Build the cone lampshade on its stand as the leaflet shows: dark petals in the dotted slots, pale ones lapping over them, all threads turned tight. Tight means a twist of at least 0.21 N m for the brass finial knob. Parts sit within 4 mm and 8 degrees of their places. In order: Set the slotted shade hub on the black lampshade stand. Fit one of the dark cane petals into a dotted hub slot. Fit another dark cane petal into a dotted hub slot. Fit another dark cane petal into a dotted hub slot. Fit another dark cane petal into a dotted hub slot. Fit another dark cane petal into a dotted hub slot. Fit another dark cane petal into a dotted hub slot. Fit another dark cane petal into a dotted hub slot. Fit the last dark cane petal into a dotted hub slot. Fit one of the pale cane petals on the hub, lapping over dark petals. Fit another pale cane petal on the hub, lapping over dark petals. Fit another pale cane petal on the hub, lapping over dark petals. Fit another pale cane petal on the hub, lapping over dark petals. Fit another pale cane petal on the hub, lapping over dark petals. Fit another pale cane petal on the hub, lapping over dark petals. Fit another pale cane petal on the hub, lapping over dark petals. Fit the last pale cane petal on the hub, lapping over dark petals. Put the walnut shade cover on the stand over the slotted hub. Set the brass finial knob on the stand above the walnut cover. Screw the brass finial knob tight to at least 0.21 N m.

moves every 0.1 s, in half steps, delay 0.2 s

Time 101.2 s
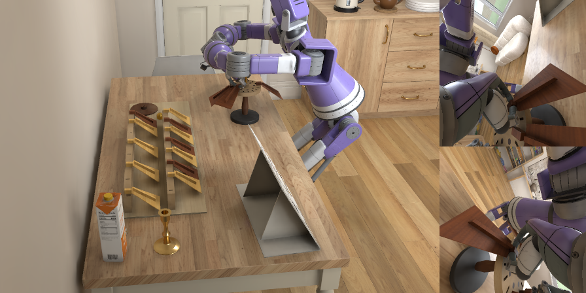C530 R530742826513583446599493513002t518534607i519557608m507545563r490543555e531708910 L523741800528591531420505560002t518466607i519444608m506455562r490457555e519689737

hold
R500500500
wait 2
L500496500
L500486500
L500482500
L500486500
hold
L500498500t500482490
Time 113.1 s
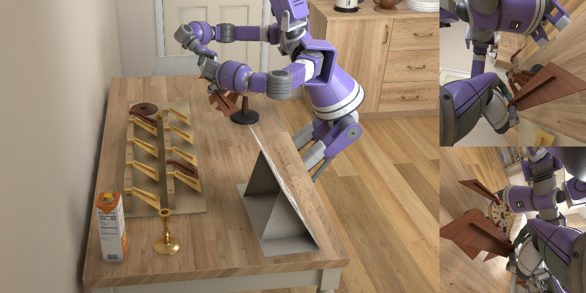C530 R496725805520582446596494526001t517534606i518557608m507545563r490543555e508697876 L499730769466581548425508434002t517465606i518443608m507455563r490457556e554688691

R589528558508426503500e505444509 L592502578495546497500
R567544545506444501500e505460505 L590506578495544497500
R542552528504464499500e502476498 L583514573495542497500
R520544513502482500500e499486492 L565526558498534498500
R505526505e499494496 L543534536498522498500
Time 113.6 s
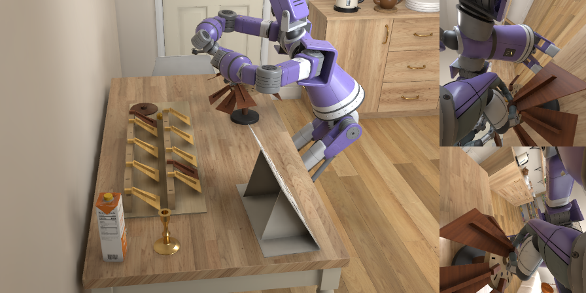C530 R519733820545585471563493577001t517534606i518557608m507545563r490543555e509685879 L525731791490584554405508470002t517465606i518443608m507455563r490457556e541686700

R502512502e500496498 L523528517
R500504500 L509518507500504500500
Rt503518490i504482487 L502510502
hold
hold
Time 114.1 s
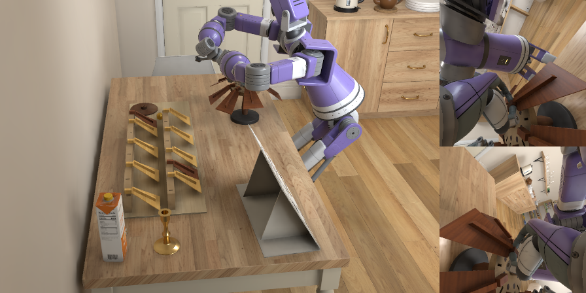C530 R520738821546585473560493580001t517534606i518557608m507545563r490543555e509684878 L534738798499585553402508485002t517465606i518443608m507455563r490457556e536689705

hold
hold
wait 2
R502506500501500504500 L498500500498504500500
R504510501501502506500 L498500500496508501500
R502514502501502506500 L498504500
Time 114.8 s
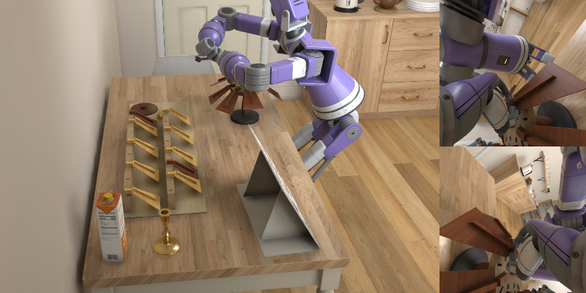C530 R520738821546585473560493580001t518534606i519557608m507545563r490543555e509684878 L534738798499585553402508485002t517465606i518443608m507455563r490457556e536689705

R500514500 L498506500
R500512500 L500510498
R500510500 L500512498
L500510500
L500508502
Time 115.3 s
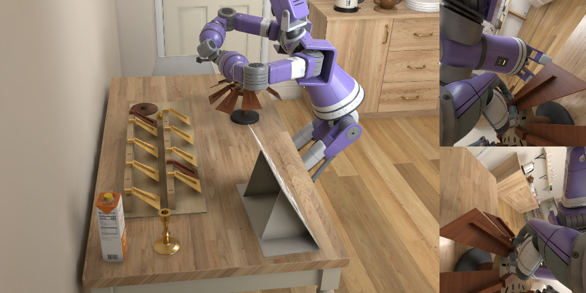C530 R520741821543586473561494579001t518534606i519557608m507545563r490543555e509685879 L533740798500586552401508488002t517465606i518443608m507455563r490457556e535689707

L500506500
hold
hold
hold
R500506500497500496500 L500506500504502499500
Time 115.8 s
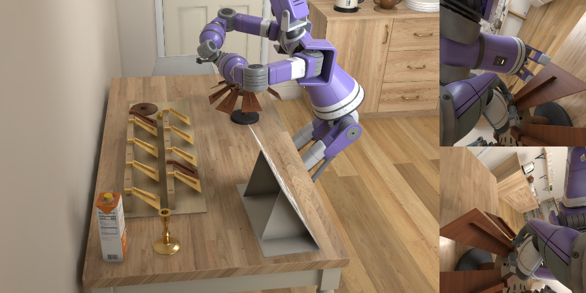C530 R520742821543586473561494579001t518534606i519557608m507545563r490543555e509685879 L534741798500586552401508488002t517465606i518443608m507455563r490457556e535690707

R500510502495502495500 L500510498508502501500
R498512502 L500512498
R500510500 L500512500
R500508498500496500500 L502508500500498500500
R497504496500494500500 L502502500500494500500
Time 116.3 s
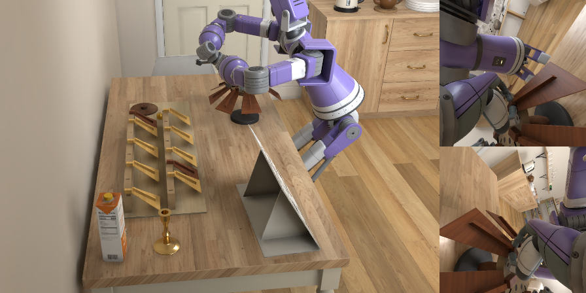C530 R520744822544585471561495579001t518534606i519557608m507545563r490543555e509687880 L534743798501584555401508489002t517465606i518443608m507455563r490457556e536693706

L502500500
hold
hold
R500500500t502514493i503486490 Lt502487493i503514491
Rt501505498i501495497 L500498500t501495498i501505497
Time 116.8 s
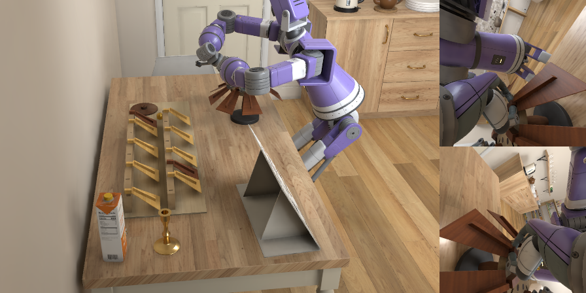C530 R520744821545585472559495581001t518534606i519557608m507545563r490543555e509688879 L534744798499584555401508486002t517465606i518443608m507455563r490457556e536693705

Rt500499500i500501500 Lt500501500i500499500
Lt500502500
Rt500498500i500502500 Lt500503500i500498500
Rt500497500i500502500 Lt500503501i500498500
R500498500t500494500i500507500m500500502r500499502 L500498500t500505500i499493500m500501502r500501502
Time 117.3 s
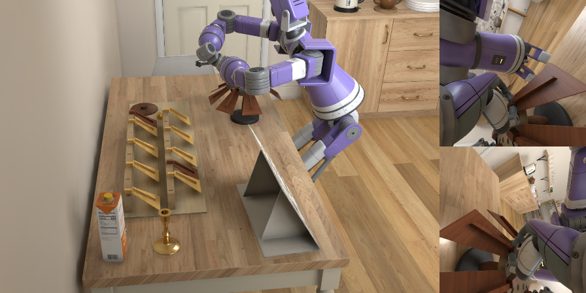C530 R520744821545585472559495580003t518533606i519558609m507545563r490543555e509688879 L534744798499584555401508486004t518467606i518442608m507455563r490457556e536693705

R498494500t500496500i499506500m500499506r500499505 L500496498t500502500i499494500m500501505r500501505
R493486505t500499500i499504499m500498507r500499505e502484502 L501488492i499497499m500500506r500503506
R489476506m499499507r500499506e502474498 L498478484500498500500m500500506r500502506
R483456494500508500500t500501500m499500505r500499505 L488460473498490500500m500500505r500501505
R478442475500520498500r500499504 L477448463498480500500m500501505
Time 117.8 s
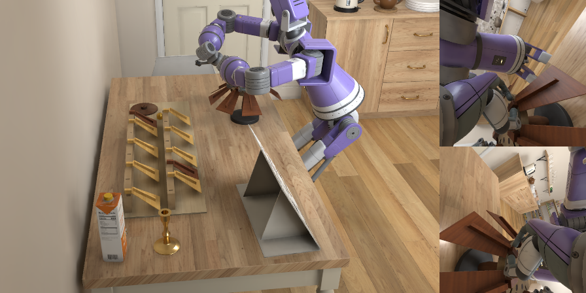C530 R519742822545585472559495580011t518528606i518565608m507543570r490541561e509684879 L534742796499584555401508486011t517471607i517435608m507455568r490460561e538691703

R460454445500544498500m500501502e499470480 L456452444496464501500
R446480419498562498500r500500501 L439466426494452499500r500500501
R438500404498572498500t500503499i501497499 L431472413494444499500
R438512404495574497500t500502500i500498500 L431478413492444499500e569486458
R438516402496576499500t500503499i500497499 L431480413492444499500e560488467
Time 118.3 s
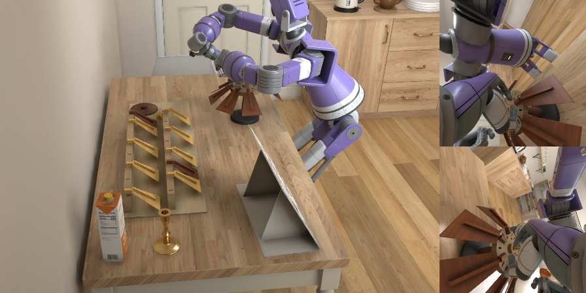C530 R509732808533584457584494554010t518529606i518565608m506544574r490540565e508680873 L522731781483586549410507457010t518471607i518435608m507456574r490460566e553686691

R438514402496578499500t499500500i500500501 L433480412494446499500e553492474
R440510401494576501500t500499500 L435482410494448497500
R442506401494576501500 L437482410494448497500
R442506399494576501500 L437480410494450497500
R439510395494576501500 L436482406494450497500
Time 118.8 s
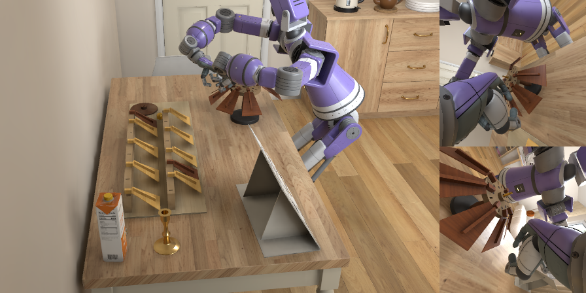C530 R491735781498582443599494487008t518531606i518564608m506544574r490540566e506683867 L503725756465589530443505418010t518471607i518435608m507456574r490460566e566685685

R439520395494576503500e496486454 L438482406494448497500
R439528395495576505500 L440482403495448497500
R443536397495574505500 L444482405495452497500
R444544401496570503500 L447486412495454495500
R446550403496568503500 L456492429497462496500
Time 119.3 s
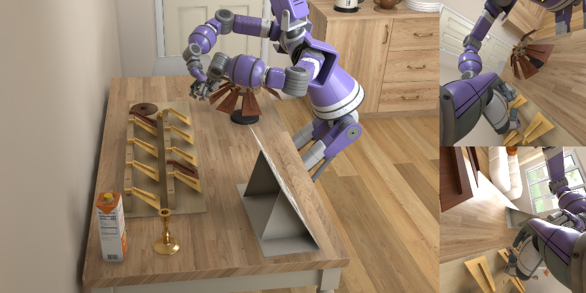C530 R473740753460580455568493427008t518530606i518564608m506544574r490540566e505680851 L487720730459591507487502401010t518471607i518435608m507456574r490460566e570683684

R449552408497564505500 L468498448498474498500
R460546427499552506500 L484500472498486500500
R473532449499536506500 L495500493
R486518474499518504500
L498500502500500500500
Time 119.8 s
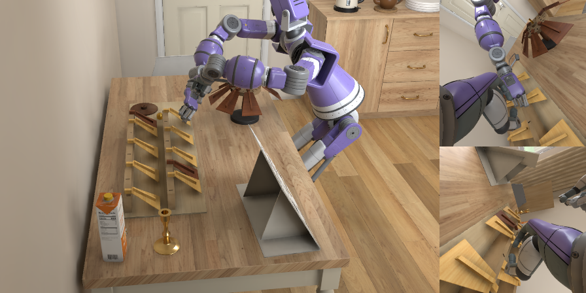C530 R459752732440578482519492402008t518530606i518564608m506544574r490540566e514679817 L478719715462592495513500401010t518471607i518435608m507456574r490460566e568683684

hold
R502504500500500500500
hold
B500503500
R500500500 B501507500
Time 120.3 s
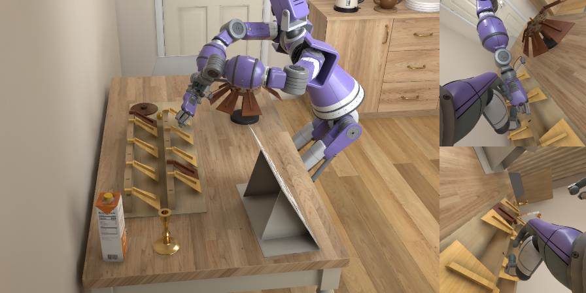C530 R458754730439578484515492401008t518530606i518564608m506544574r490540566e515680815 L478719715462592495513500401010t518471607i518435608m507456574r490460566e568683684

B502513500
B502518500
B503522499
B503526499
B504530499
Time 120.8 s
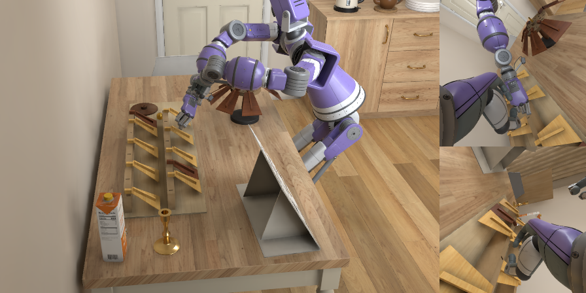C530 R458754723439578484515492401008t518530606i518564608m506544574r490540566e515680808 L478719709462592495513500401010t518471607i518435608m507456574r490460566e568683677

B504533499
B504534499
B504535499
B504537499
B504537499
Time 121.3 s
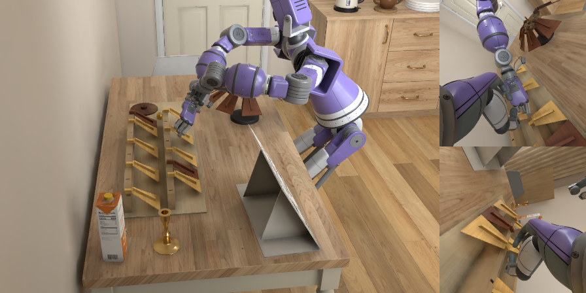C530 R457754707439578485514492401008t518530606i518564608m506544574r490540566e515680790 L478719692462592495512500401010t518471607i518435608m507456574r490460566e568683659

B505536500
B505534500
B504532499
B503528499
B503525499
